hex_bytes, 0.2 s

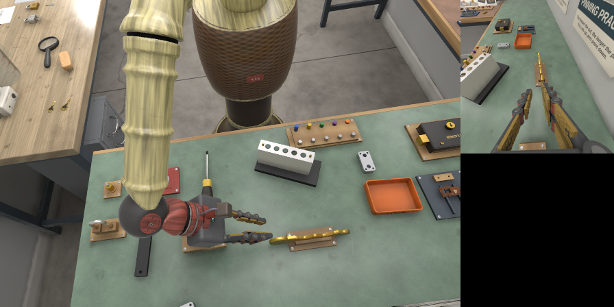R 8 647 163, 71 70 6, 8 1 -100, 24. Base. Camera 753, -8 87 49, 100 9 0

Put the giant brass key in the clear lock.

79C8C19788427F27BED1C800800800
